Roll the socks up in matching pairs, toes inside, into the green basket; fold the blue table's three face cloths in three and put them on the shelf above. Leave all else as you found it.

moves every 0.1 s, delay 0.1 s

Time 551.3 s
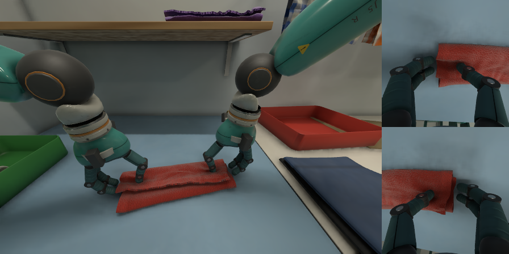C529 R522566311488599505598511516042t500470645i512529647m488529647e578457284 L461566299508599509597490523042t500530646i512471647m488471647e390488266 E500529

R500505500 L500505500
R500504500 L500504500
hold
R500503500
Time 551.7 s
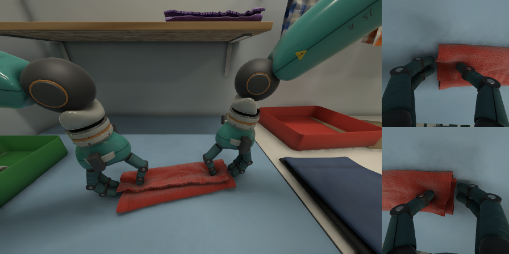C529 R522567312488599505598511516042t500470645i512529647m488529646e577458284 L461568299509599509597490523042t500530645i512471647m488471647e390489266 E500529

hold
Lt500501500
Rt500504500i500496500m500497501 Lt500496500i500505500m500504500
R500503500500500501500i500495500m500496500 Lt500495500m500505500
R499503500500500502500t500505500i500495500 L501502501500500499500i500505500
R498503499500500502500t500505500i500495500m500496500 L502502501501500498500t500495500i500505500m500505500
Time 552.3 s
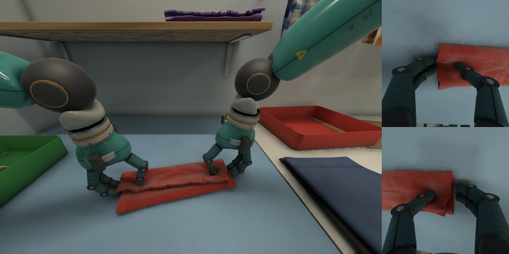C529 R522567312487599505598512516036t500472645i512525647m488526646e578458284 L462568300509599509597489523035t500527645i512476647m488475646e390490266 E500529

R497503499500500502500t500505500i500495500m500496501 L502502501t500495500i500505500m500505500
Rt500505500i500495500e498500500 L502502501500500499500t500495500i500505500
R498503499499500502500t500505500i500495500m500497501 L502502501500500498500t500495500i500505500m500504500
R497503499t500505500i500495500m500496500 L502502501t500495500i500506500m500504500
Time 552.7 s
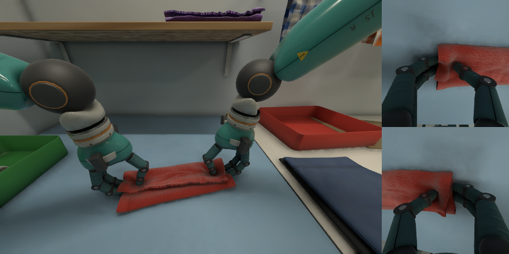C529 R521567312485599505598514516028t500476646i512520647m488523646e578458284 L463568300512599510596486523026t500523645i512480647m488479646e390490266 E500529

R497503499500500502500t500505500i500495500m500496500 L502502501500500499500t500495500i500506500m500504500
R497503499500500502500t500505500i500495500m500496500 L503501501501500498500t500495500i500506500m500504501
R497502499t500505500i500495500m500496501 L503501501t500495500i500506499m500505500
R497502499t500505500i500495500m500496501 L503501501t500495500i500507499m500505500
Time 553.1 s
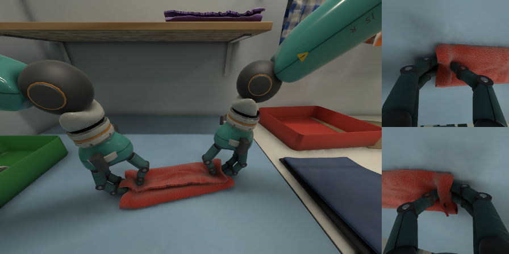C529 R520567311482598504597517516018t500482645i512515647m488518646e579459284 L464568300515598511596483523017t500518646i512486647m488483647e389490266 E500529

R497502499t500505500i500494500m500496500 L503501501t500495500m500506500
R497502499t500505500i500494499m500495500 L503501501t500495500i500506500m500506500
R497502499t500501500i500493499m500494500 L503501501t500495500i500506500m500507500
Ri500492499 Lt500494500i500506500m500508499
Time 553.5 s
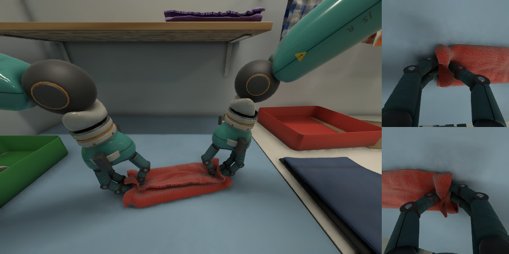C529 R518567311482598504597517516012t500485646i512512648m488515647e578459284 L466567300515598511596483523008t500513646i512491648m488487648e390491266 E500529

R498502500i500497498m500493499 Lt500499500i500508499m500509499
Rt500501499i500498498m500493499 Lt500499499i500509498m500509498
Rm500493499 Lt500493497i500506497m500506497
Ri500498499m500493499 Lt500488496i500507496m500507496
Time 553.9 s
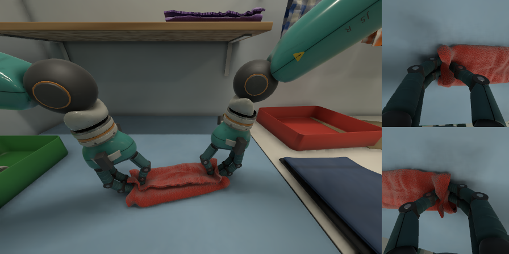C529 R518567311482598504597517516012t500483646i512512647m488511648e578459284 L466567301515598511596483523006t500515647i512494648m488491648e390491266 E500529

R500502499t500501500m500492499 Li500507496m500508496
Rm500492499 Lm500508497
Rm500496498 Lt500489496
Rt500506498i500495498m500494497
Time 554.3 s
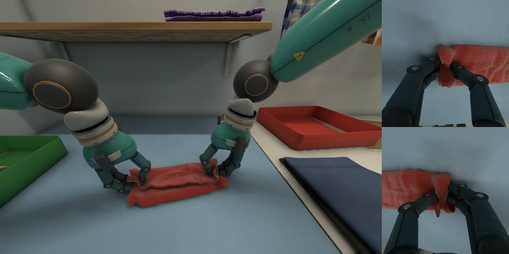C529 R518567311482598504597517516011t500481646i512512647m488508648e578459284 L466567301515598511596483523004t500513647i512494647m488491648e390491266 E500529

Rt500509497i500493498m500492496
R500501500 L499501500
R501499500i500494498 L499499500
R501495500 L499496500
R501491499 L498491500
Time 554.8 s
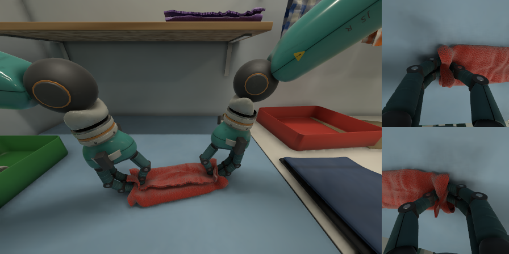C529 R518566311482598504597517516009t500482646i512510647m488508647e578458284 L466567301515598511596483523004t500513647i512494647m488491648e390490266 E500529

R501488500 L498488500
R500487500500501501500 L498487500
R500488499 L498487501500501500500
R501488499500501500500 L498487502
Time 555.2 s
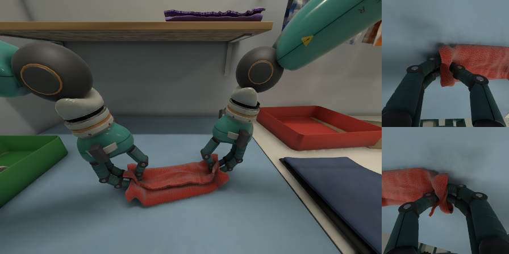C529 R518561311481598504597518516009t500483646i512510647m488507647e580455283 L465562301515598511596483523003t500513647i512494647m488492648e389487266 E500529

R500488500 L497488502500501500500
R500488500500502500500 L497488502501502500500
R500488499501502500500 L497487502501502500500
R500488499501502500500 L497487503501503500500
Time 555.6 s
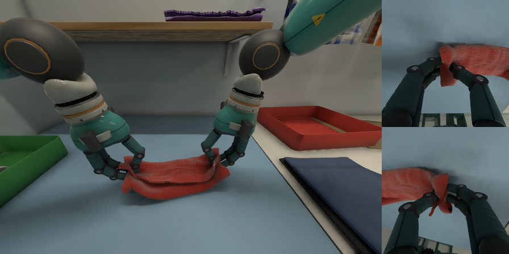C529 R518556311481598505597518514009t500483646i512510647m488508647e581451281 L464556301515598511596483520003t500513647i512494647m488492648e387484266 E500529

R500489499501502500500 L496489503501503500500
R499490499501503500500 L497490503501503500500
R499491499501503500500e498490498 L497491503
R500494499e499492499 L497493502500502500500
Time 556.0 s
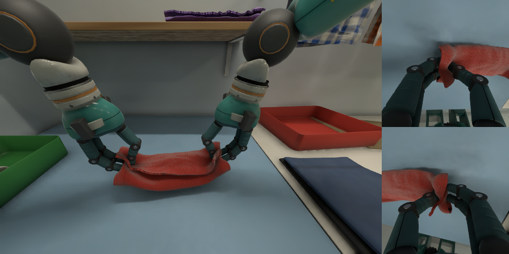C529 R518551310481598508598518511009t500483646i512510647m488508647e582448281 L463552303516598512597483516003t500513646i512494647m488492647e386481265 E500529

R500497500500501500500e500496499 L498496501e499494501
hold
hold
hold
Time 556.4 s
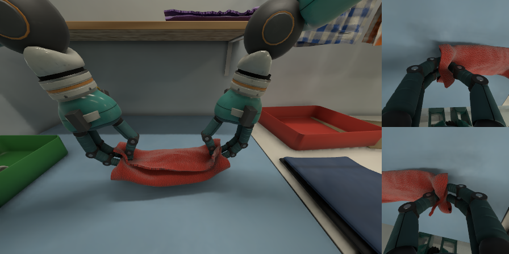C529 R518549310481598508598518509009t500483646i512510647m488508647e581445280 L462549303516598512597482515003t500513646i512494647m488492647e386479265 E500529

L500501500
R500500500
L500500500
R499495500501501500500 L498495501501500500500
R497488500 L496488501502501500500
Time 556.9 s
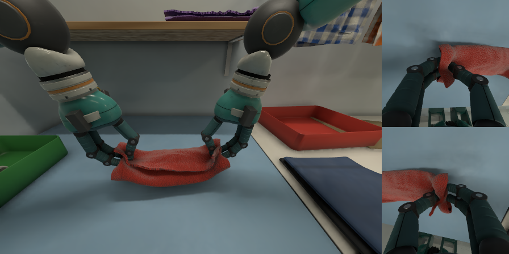C529 R518549310482598508598518509009t500483646i512510647m488508647e581445280 L462549303516598512597483515003t500513646i512494647m488492647e386479265 E500529

R493478500502501501500 L492478502502502500500
R490470500503502501500 L489470504503502500500
R489466501503502501500 L488466505503502500500
R488467501503502501500 L487466505503502500500
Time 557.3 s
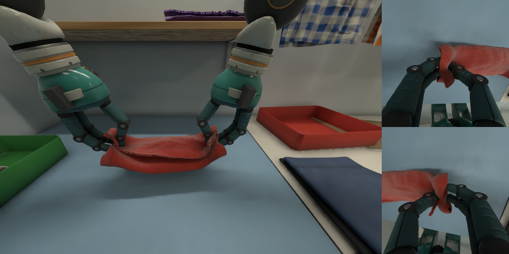C529 R515538310481597513598518507009t500483646i512510647m488507647e581439278 L458539305516597516598482512003t500513646i512494647m488492647e383474263 E500529

R488467502503503501500e496479492 L486467505503502499500
R488467502503503501500e496478491 L486467506504502499500
R486466502504502502500e496480491 L485466506504502499500
R486467502504502502500 L485467506504502499500
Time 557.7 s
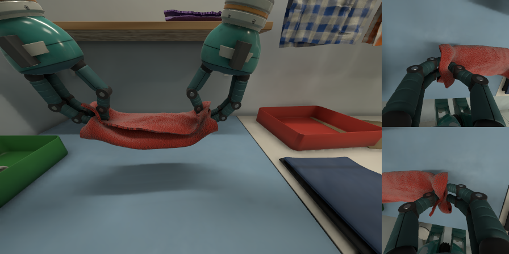C529 R508522311479596519598521505008t500483646i512509647m488507647e580428274 L451522308518596521598480507002t500513647i512494647m488493647e377464256 E500529

R486467504504502501500 L485467507504501499500
R485468504504503501500 L484468507504501499500
R484468504503503502500 L483468508504501499500
R484468504504502502500 L483468507504501499500
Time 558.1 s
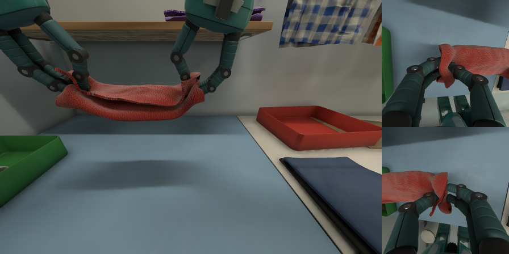C529 R502508313478594525597523502008t500483646i512509647m488507647e577422271 L445508311520594527597478504002t500513647i512494647m488493647e373458250 E500529

R484469506504502502500 L483469507504501499500
R483469506504503502500e489486493 L483469508504501499500
R483469507504503502500e487485492 L482469509504501498500
R482469507505503502500 L481469510505500498500
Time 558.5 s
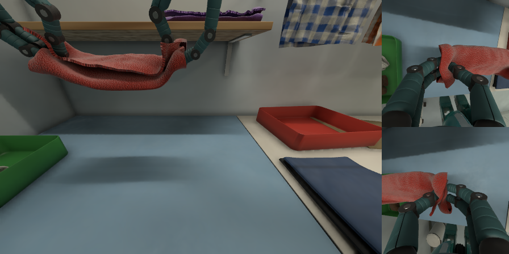C529 R494494316476592532597525500008t500483646i512509647m488507647e572416268 L437494315523592532597475501002t500513647i512494647m488493647e371453245 E500529

R481470508505502502500 L481470510505500498500
R481472509505502502500 L481471510505500499500
R481472510506503501500 L480471512506500499500
R480472511507503501500 L480473512506499499500
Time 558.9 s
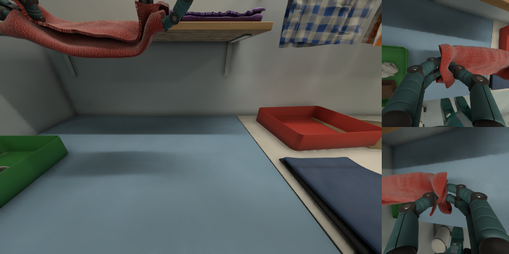C529 R486481320475588540596528499008t500483646i512509647m488507647e566412266 L429481320525588539596473499002t500513647i512494647m488493647e369450241 E500529

R480472512507502502500 L479473513507498499500
R480474513507502502500 L479474514508498499500e498492491
R480474516508503501500 L480474516508498499500
R479476518508503501500 L480476517508497498500
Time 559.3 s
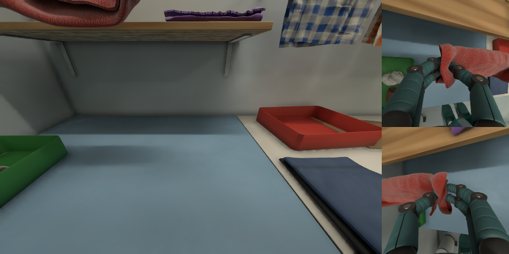C529 R478471325475584548596530499008t500483646i512509646m488507647e560410264 L421471326526584548596471499002t500513647i512494647m488493647e369448238 E500529

R479480521509502502500 L479480520508497498500
R480485524509502502500 L478485524508497499500
R482490528508503501500 L481491528508497499500
R483494532507503501500e474510503 L482494531507498499500
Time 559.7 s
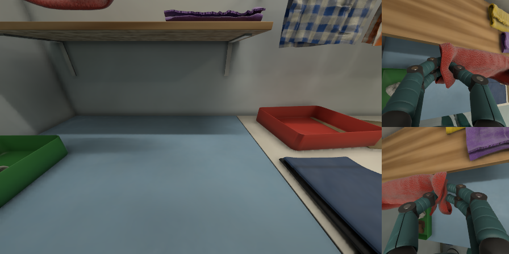C529 R469462337476576560595532499008t500482646i512509646m488507647e548411265 L411462337525576560595469499002t500513647i512494647m488493647e369447239 E500529

R485497533506502501500 L485497533506498499500
R488497534505501501500 L487497534506498499500
R492501536504501501500 L492500535504498500500
R495502537504501501500 L495502536503499500500
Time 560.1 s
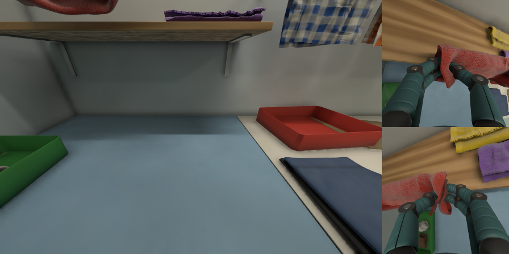C529 R463461352476571566594533499008t500482646i512509646m488507647e537420269 L406461352525571566595468499002t500513647i512494647m488493647e373450248 E500529

R498505534 L497505533502499500500
R498507530502501500500 L498507530502499500500
R499507524 L499507523
R500506516 L499506516
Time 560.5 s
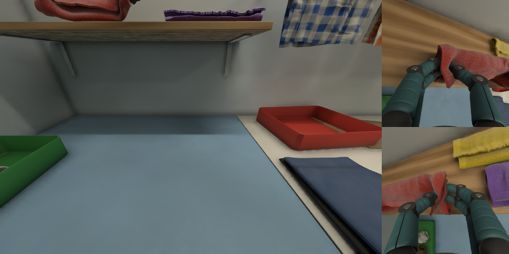C529 R462464365477570568594533499008t500482646i512509646m488507647e528432272 L405464365525570567595467499002t500513647i512494647m488493647e380452257 E500529

R500503509 L499503508
L500501502
R500500500
hold
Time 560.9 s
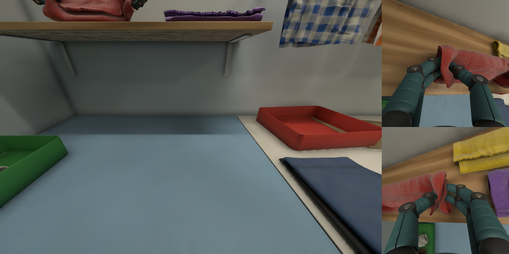C529 R462465367477569568594533499008t500482646i512509646m488507647e526434273 L405465367524569568595468499002t500513647i512494647m488493647e381453259 E500529

hold
R500502500 L499502500
R500504500 L499504500
R500508500499500500500 L498508500499500500500
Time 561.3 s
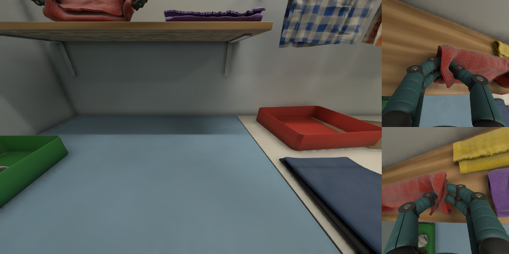C529 R462465367477569568594533499008t500482646i512509646m488507647e526434273 L405466367524569568595468499002t500513647i512494647m488493647e381453259 E500529

R500511500 L498510500
R500512500499499500500 L498511501499500500500
R500511501499499500500 L498511501499501500500
R500510501498500499500 L498511501499501501500
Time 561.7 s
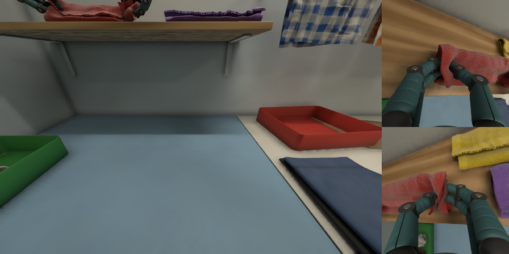C529 R462469367476570567594533499008t500482646i512509646m488507647e527435274 L405470368525570567595467499002t500513647i512494647m488493647e381454259 E500529

R499510501 L498509501499500502500
R499507502499500499500 L499506501
R501504502 L500505501499500501500
L500503501
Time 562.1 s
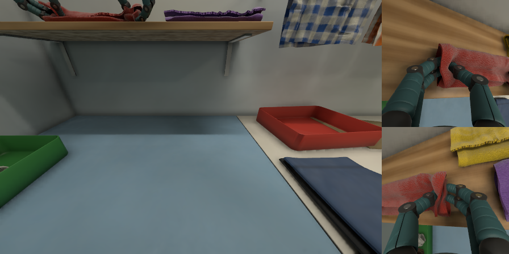C529 R462473368477572566595532499008t500482646i512509646m488507647e525439274 L404473368524572566595469499002t500513647i512494647m488493647e381456259 E500529

hold
hold
R498499500501500499500 L502498500501500501500t500490496m500505498
R497497500502500498500t500503498i500503499m500502499 L505497501t500497498i500499499m500498499
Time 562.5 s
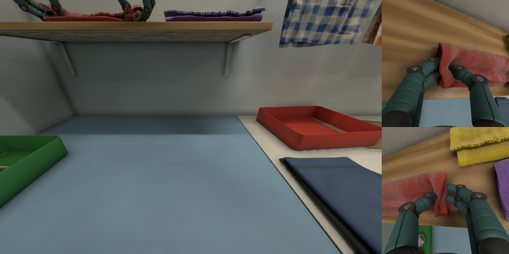C529 R462473368477572566595532499008t500482646i512509646m488507647e525439274 L404474368523572565595470499002t500513647i512494647m488493647e381456260 E500529

R498497500501501497500t500492499i500514500m500515500 L503497500501500502500t500510499i500485500m500485500
R501497500t500485500i500522501m500524500 L500498500501500503500t500519499i500476500m500477500
R501499500500500498500t500485500i500519501m500523500 L498498500t500520500i500477500m500478500
R502498501501500497500t500491500m500514500 L499499500500500502500t500512500m500487500
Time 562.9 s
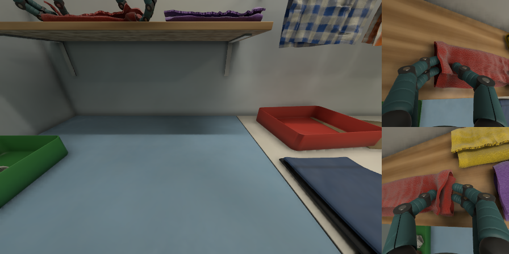C529 R462472368480572567596528498034t500472646i512524647m488523647e522440273 L405473368521572566596473499031t500525646i512478647m488477647e381455260 E500529

R502499500500500497500t500497500 L498499500500500502500
R502499500500500498500m500504500 L498499500500500502500
R501499500500500498500 L498499500500500503500
R502499500500500498500m500501500 L499499500500500503500
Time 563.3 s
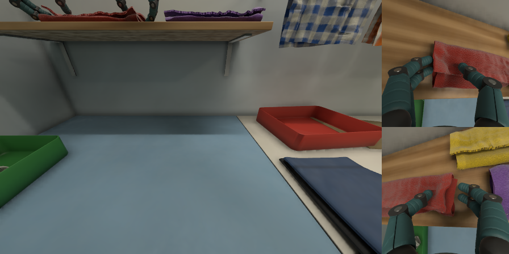C529 R463472368483572567597524499048t500467646i512532647m488533647e520441272 L404472368518572566597477499048t500533646i512468647m488468647e381454260 E500529

R502500499500500498500m500499500 L499499500500500502500
R502499500500500498500 L498499500500500502500
R502499500500500498500 L498499500500500502500
R502499500500500497500 L498500500500500502500
